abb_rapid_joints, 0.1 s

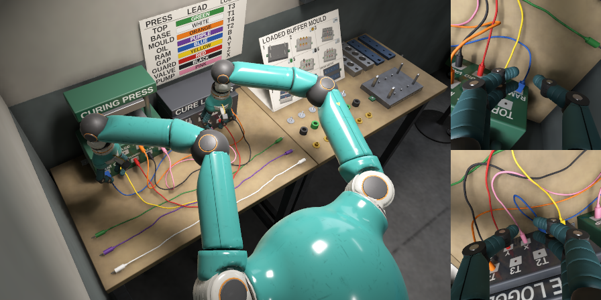R joints 129 50 -80 76 104 -91 -18, 597 -81 128, 4 6 -100, 29 95 7, 20, tips 0 -19 145, 12 18 147, -12 18 147. L joints 149 1 121 83 72 85 64, 596 287 119, 6 -4 -100, -39 92 -6, 20, tips 0 19 146, 12 -18 146, -12 -18 146. Torso joints 342. Base. Camera -78 385 1025, 50 -38 -78, -56 -83 5
T_ROB_R: MoveAbsJ [129.3,50.1,-80.0,76.3,104.3,-90.9,-17.9], vmax, fine, tool0;
T_ROB_R: g_MoveTo 19.8;
T_ROB_R: Set_thumb [0.0,-18.9,145.4];
T_ROB_R: Set_index [11.5,18.3,146.6];
T_ROB_R: Set_middle [-11.5,17.7,146.6];
T_ROB_L: MoveAbsJ [148.6,1.2,120.5,83.1,72.3,85.2,64.4], vmax, fine, tool0;
T_ROB_L: g_MoveTo 20.0;
T_ROB_L: Set_thumb [0.0,19.2,145.5];
T_ROB_L: Set_index [11.5,-17.8,146.2];
T_ROB_L: Set_middle [-11.5,-18.2,146.4];
Set_torso [342.2];
Set_base [0.0,0.0,0.0];

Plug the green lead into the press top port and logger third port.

T_ROB_R: MoveAbsJ [128.0,56.2,-80.0,83.0,104.2,-90.7,-8.1], vmax, fine, tool0;
T_ROB_R: Set_thumb [0.0,-19.4,145.4];
T_ROB_R: Set_index [11.5,19.1,146.7];
T_ROB_R: Set_middle [-11.5,18.2,146.6];
T_ROB_L: MoveAbsJ [147.8,1.0,118.9,85.9,72.4,85.2,70.6], vmax, fine, tool0;
T_ROB_L: Set_thumb [0.0,19.6,145.4];
T_ROB_L: Set_index [11.5,-17.9,146.2];
T_ROB_L: Set_middle [-11.5,-18.0,146.2];
